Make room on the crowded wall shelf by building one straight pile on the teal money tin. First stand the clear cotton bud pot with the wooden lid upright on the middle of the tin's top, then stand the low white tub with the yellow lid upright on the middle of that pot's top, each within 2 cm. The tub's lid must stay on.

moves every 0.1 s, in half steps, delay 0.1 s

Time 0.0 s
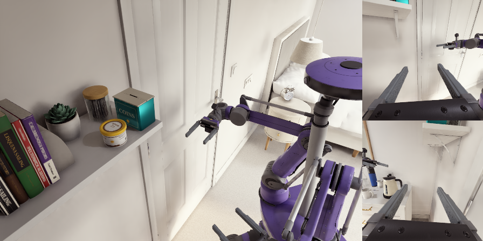C534 R513668452443507418418502557080e636661446 L532668357446507584583489554080e629658388

hold
R500496500 L500496500
R500486500e500488500 L500486500e500488500
R500474500e502472502 L500474500e502472500
R500464500e502462502 L500464500e502462500
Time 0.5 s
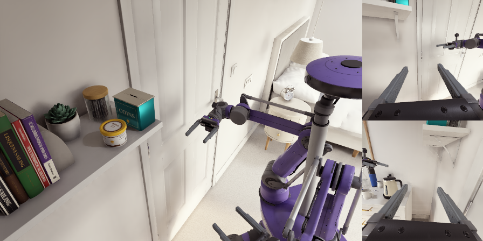C534 R514667452443507418418502557080e636660446 L532667358446507584583489554080e629657388

R498454500e500462502 L500454500e502460500
R498448500e500462500 L500448500e500462500
R500454500e500462500 L500454500e500462500
R500458500e500462500 L498458500e500460500
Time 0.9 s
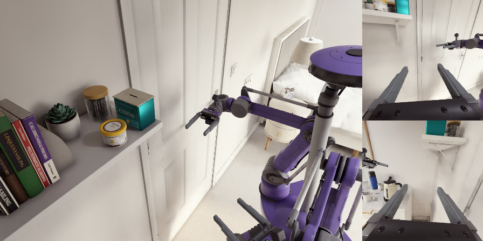C534 R513657452443507418418502557080e636652447 L532657358446507584583489554080e629648388

R500460500e500462498 L498460500e498460500
R498460500e500462498 L498460500e498460500
R500460500e498462498 L500460500e498460500
R500458500e498460498 L500458500e498458502
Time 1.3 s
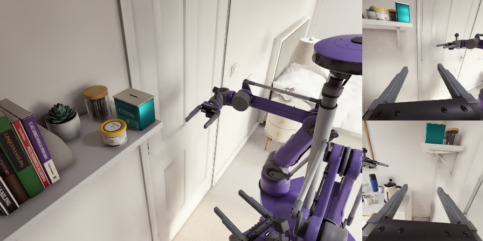C534 R513646452443507418418502557080e636643446 L532646358446507584583489554080e629640388

R498458500500500502500e498460498 L500458500500500502500e498456502
R498460500e498460496 L498460500e498456502
R500460500e498460496 L498460500e496456502
R500460500e498460494 L500460498e496454502
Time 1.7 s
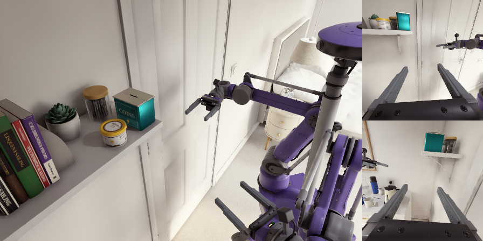C534 R513637452443506418418501557080e635634446 L532637358446506584583490554080e628630388

R500464500e496460494 L500466498e496454502
R500476500e496462492 L500476500500500498500e496456504
R500490500500500498500e498474494 L500488502e496468504
L500498500
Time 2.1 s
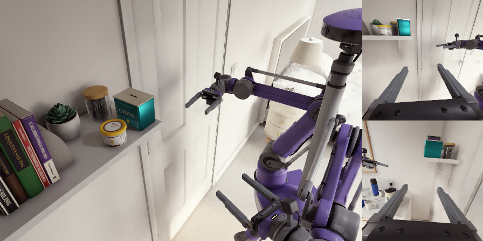C534 R513630452443506418418501557080e635626444 L532630357446507584583489554080e627620389

R504502500 L504502500
hold
hold
hold
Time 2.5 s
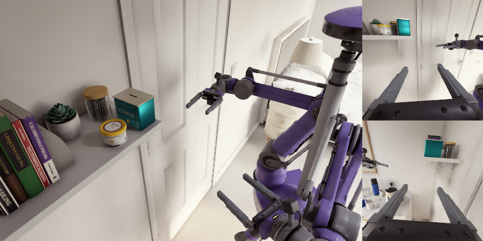C534 R514630452443507418418502557080e635625444 L533630358446507584583489554080e627619389

R484492494
R478484490498500502500
R468474485496502504500
R452464479494502504500
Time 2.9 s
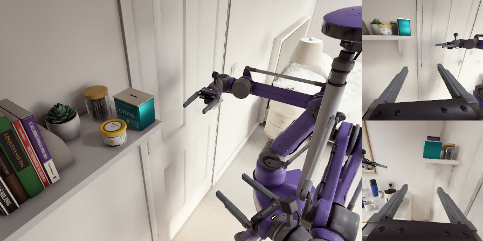C534 R510628451443505418418502557080e634624446 L532630357446507584583489554080e627619389

R436456475492502504500
R425452471492504506500
R423448470492504508500
R425446467490504508500
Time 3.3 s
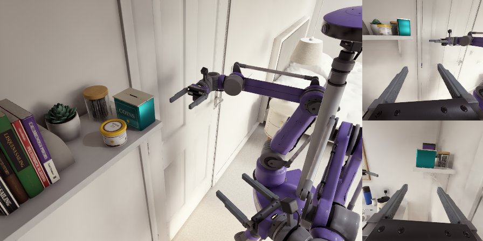C534 R495618445441499419419502559080e629621454 L532630357446507584583489554080e627619389

R425448467490504508500
R423448470492504508500
R423448470492504508500
R423446470490504508500
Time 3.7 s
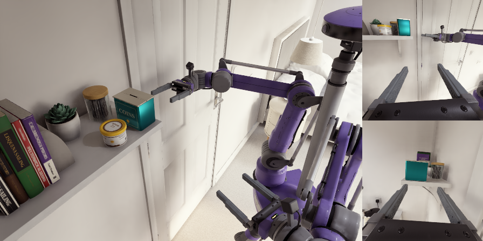C534 R481608439440491420420501560080e618619461 L532630357446507584583489554080e627619389

R423446470490504506500
R425448471492504506500
R436456475492504508500
R446462479494504506500
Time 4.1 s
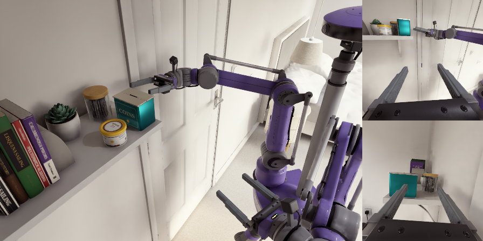C534 R464597432439483423421501562080e604618465 L532630357446507584583489554080e627619389

R462472483496504504500
R476482488496502504500
R490490494
R496496500
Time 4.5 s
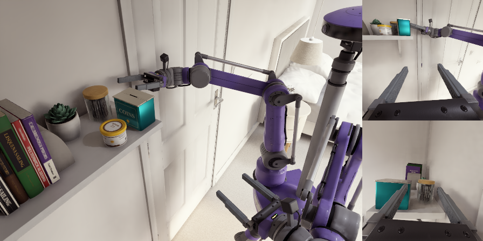C534 R454590428438478424423500563080e595620466 L532630357446507584583489554080e627619389

hold
hold
hold
R492506506500502498500
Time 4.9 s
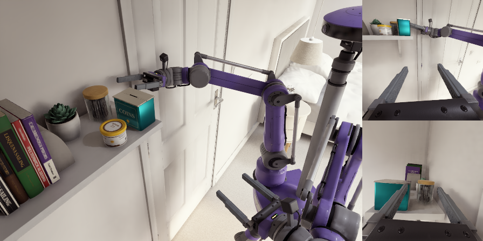C534 R454590428438478425423500563080e594620466 L532630357446507584583489554080e627619389

R480512508502506498500
R472514505504508496500
R470516497506510496500
R466514483506510496500
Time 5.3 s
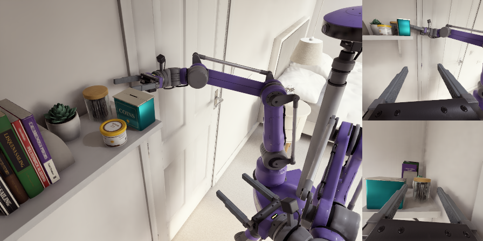C534 R450592429435480427425500566080e592620466 L532630357446507584583489554080e627619389

R465510473504506496500
R471506473
R480504478502498498500
R492502488
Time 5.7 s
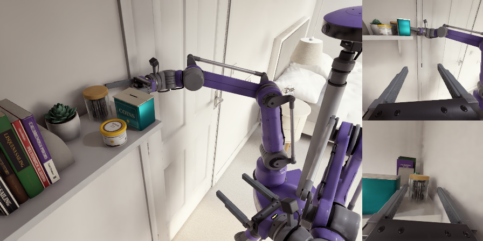C534 R443594424431484429428500570080e588621466 L532630357446507584583489554080e627619389

hold
hold
hold
R504498508498502502500
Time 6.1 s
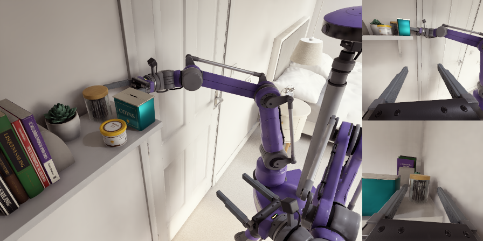C534 R442595423432485428427500569080e586622466 L532630357446507584583489554080e627619389

R506494512498504502500
R496492496498500502500
R482492476496494502500
R469496461496488502500
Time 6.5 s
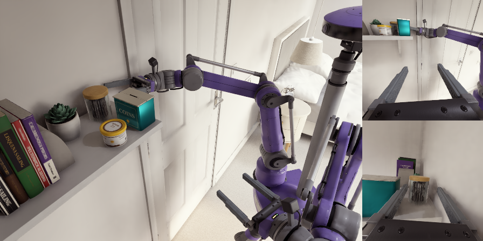C534 R442593423432483429428500569080e586622466 L532630358446507584583489554080e627619389

R467496453496486504500
R475494460496488504500
R485494474496490504500
R486496476
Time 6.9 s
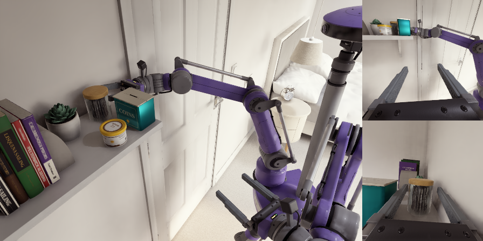C534 R435592414439479423422500562080e575626465 L532630357446507584583489554080e627619389

R481498474498502502500
R482500476
R486500480
R492500488
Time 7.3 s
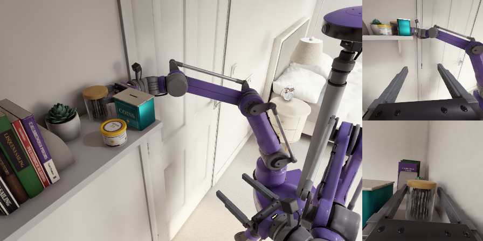C534 R432592409440477423421500562080e570629463 L532630357446507584583489554080e627619389

hold
hold
R500500500500500500494
R500500500
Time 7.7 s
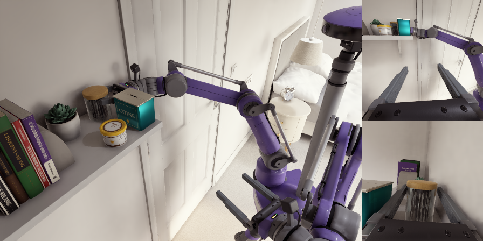C534 R431592408440477424421500562080e568630463 L532630357446507584583489554080e627619389

hold
R500500500500500500494
R500500500500500500494
R500500500500500500494
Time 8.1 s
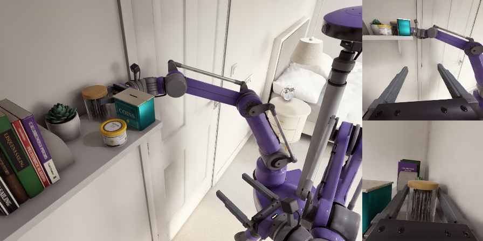C534 R431592408440477424421500562071e568630463 L532630357446507584583489554080e627619389

hold
R500500500500500500494
R500498500
R500488502
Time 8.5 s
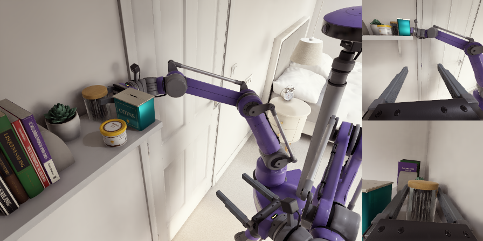C534 R431592408440477424421500562071e568630463 L532630357446507584583489554080e627619389

R502476504
R508460512
R514446518498502502500
R523434526496504502500
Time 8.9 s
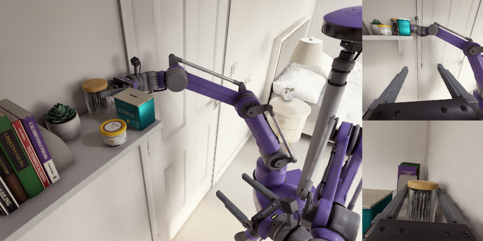C534 R432585410440477424422500562071e567631463 L532630357446507584583489554080e627619389

R529428529496504502500
R533434525496504502500
R530446519496504502500
R524460510
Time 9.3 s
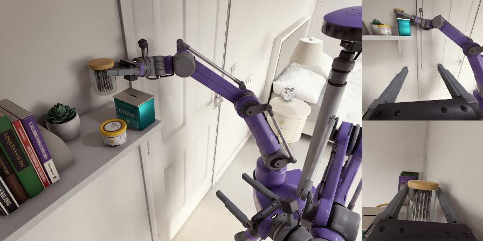C534 R438571415437475426424500565071e566631464 L532630357446507584583489554080e627619389

R518476504498502502500
R508488500
hold
R500500500
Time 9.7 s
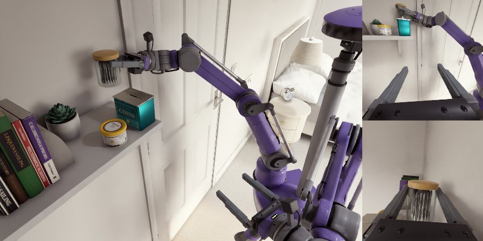C534 R442566416437473427425500566071e568630464 L532630357446507584583489554080e627619389

hold
R502500500
R508494494
R518490488
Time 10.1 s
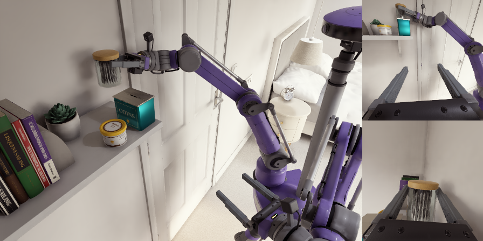C534 R442566416437473427425500566071e569629464 L532630357446507584583489554080e627619389

R532488479502500500500
R545486469502498500500
R553494459502496498500
R555504455504496498500
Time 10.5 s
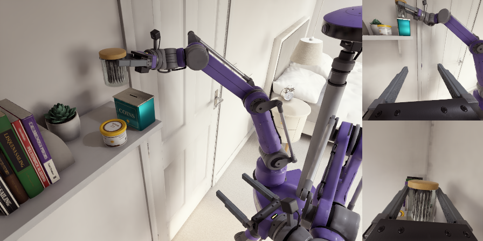C534 R450563410437474426424500565071e575626463 L532630357446507584583489554080e627619389

R551512457504496498500
R541516463
R526518475502498498500
R514518488
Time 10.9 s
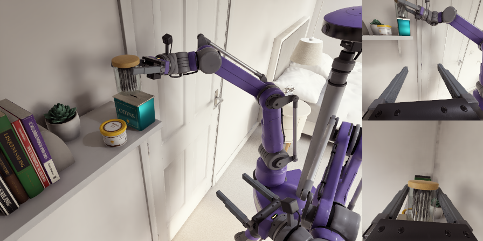C534 R460566401439476425423500563071e588621463 L532630357446507584583489554080e627619389

R504518496
R500514500
R500508500
hold
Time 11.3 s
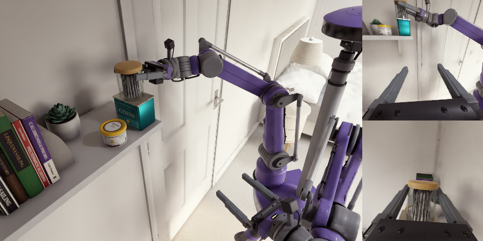C534 R461569400439477424422500563071e592620463 L532630357446507584583489554080e627619389

hold
R500504500500500500510
hold
hold
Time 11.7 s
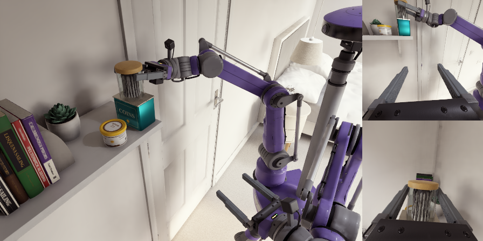C534 R461570400439477424422500563078e592620463 L532630357446507584583489554080e627619389

hold
hold
hold
R508498510 L488496504500496500500
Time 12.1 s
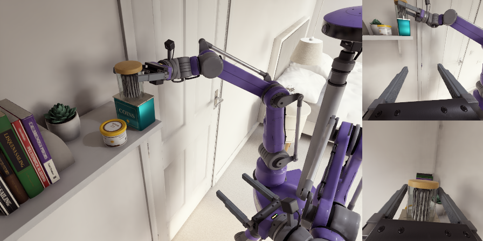C534 R461570400439477424422500563080e592620463 L532630357446507584583489554080e627619389

R518498524 L472488507502492502500
R533500541 L454478513504488506500
R543502555 L436470515504484508500
R551504567 L418464518504480510500
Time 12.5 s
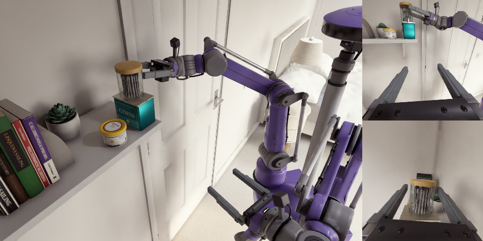C534 R466570407439477424422500563080e598619464 L524627360440504580579490560080e628619389

R557510571 L408460520506476512500
R557528567 L404458522506474512500
R557546561 L404458520504472512500
R553562551 L404458520504472512500
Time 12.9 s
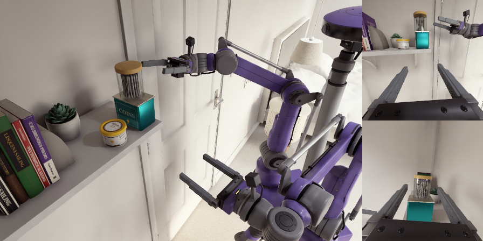C534 R479574422439477424422500563080e613618465 L504618364427495569569494572080e630619387

R549572545 L404458520504472512500
R543570537 L404458520504472512500
R537560531 L406458518502472514500
R526544523 L416462516502476512500
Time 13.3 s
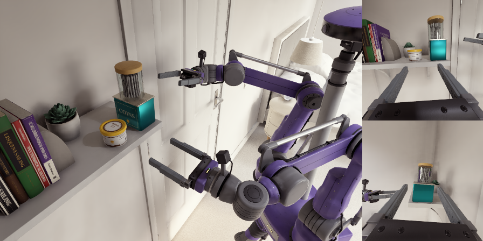C534 R490589432439477424422500563080e627620461 L483608369416486553553497585080e629618383

R516530516 L428468513502480510500
R506516508502500500500 L446478511500484508500
L466486507500488504500
L484492502
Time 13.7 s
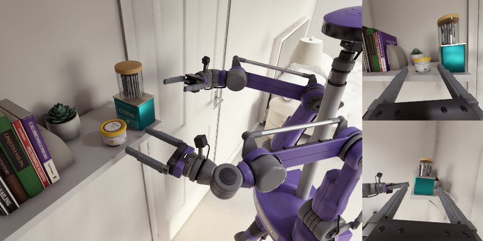C534 R493595435439477424422499563080e632621458 L469602372411480541542500591080e624618380

L496496502500498502500
hold
hold
L488502504
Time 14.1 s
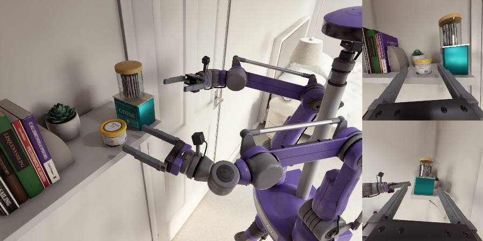C534 R493595435439477424422499563080e632621458 L468602373410479539540500592080e623618379

L472506511
L454506517
L444506523
L446506523
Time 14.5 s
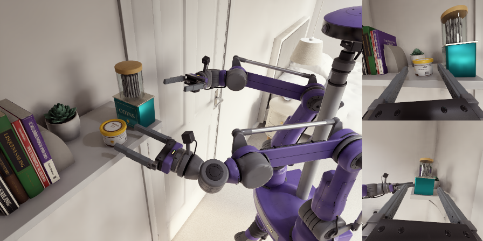C534 R493595435439477424422499563080e632621458 L461603376410479539540500592080e618619378

L454502521
L462500515
L472500513
L484500506
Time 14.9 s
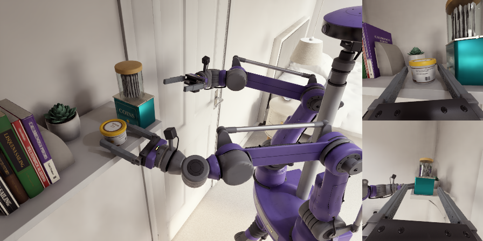C534 R493595435439477424422499563080e632621458 L451603380410479539540500592080e609620376

hold
hold
hold
L500500500500500500494
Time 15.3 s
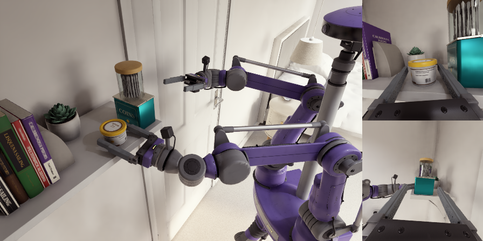C534 R493595435439477424422499563080e632621458 L450603380410479539540500592080e608620376

hold
hold
L500500500500500500494
hold
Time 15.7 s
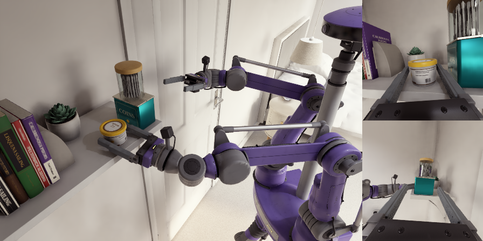C534 R493595435439477424422499563080e631621458 L450603380410479539540500592068e608620376

L500500500500500500494
hold
L500500500500500500494
hold
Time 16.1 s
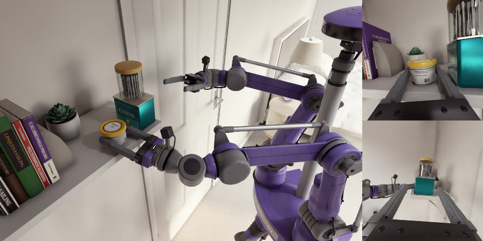C534 R493595435439477424422499563080e631621458 L450603380410479539540500592062e608620376

L500500500500500500494
L500494500
L502482498
L504464496
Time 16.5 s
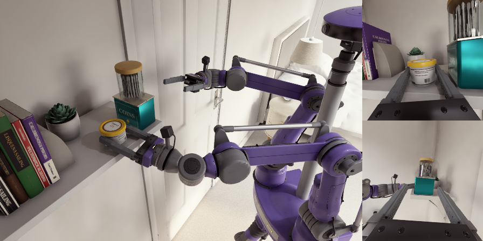C534 R493595435439477424422499563080e631621458 L450602380410479539540500592061e608620376

L508444492
L512426486502498502500
L516414482502496502500
L520408484500496502500
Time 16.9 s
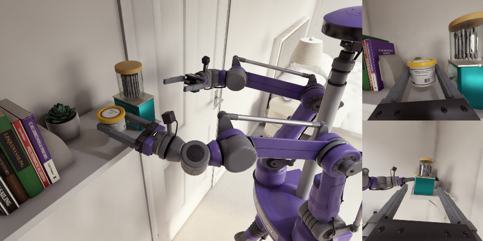C534 R493595435439477424422499563080e631621458 L451589378410479538539499592061e607621376

L524404490500496504500
L526404499502494504500
L530408507502494504500
L530418519502494506500
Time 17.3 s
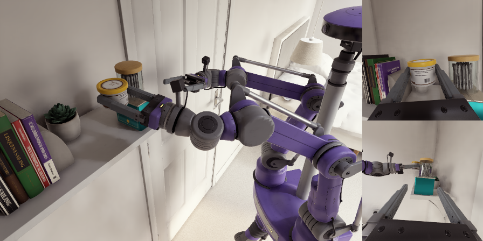C534 R493595434439477424422499563080e631621458 L457568376409478535535500594061e604621375

L527432529502494506500
L521452532502494504500
L513472528502496504500
L506486518
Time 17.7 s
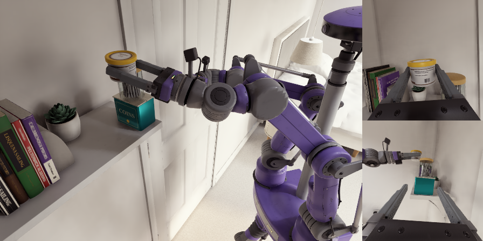C534 R493595435439477424422499563080e632621458 L462555382408475530531499595061e601622375

L504494508
hold
L500500500
hold
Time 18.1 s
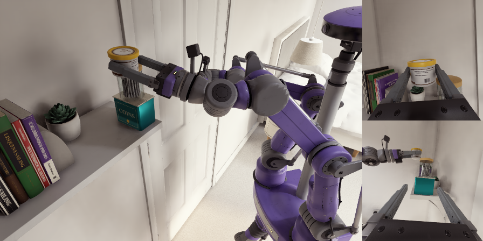C534 R493595435439477424422499563080e632621458 L463553384408474530531499595061e602622376

L500498506
L502494514
L505492528498498498500
L507492544498496498500
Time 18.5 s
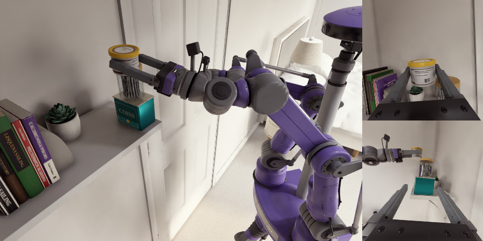C534 R493595435439477424422499563080e631621458 L463553385408474530531499595061e601622376

L505498554
L501508558500498500500
L491510554500498498500
L481506544498498496500
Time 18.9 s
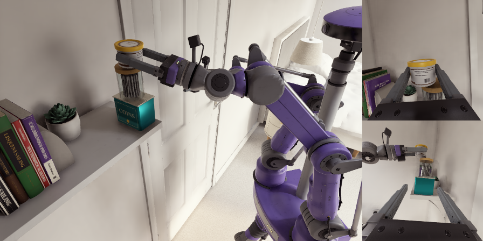C534 R493595435439477424422499563080e631621458 L464553398407476528528500596061e603621379

L479504532498500494500
L484508520498500496500
L492512510
L500514504
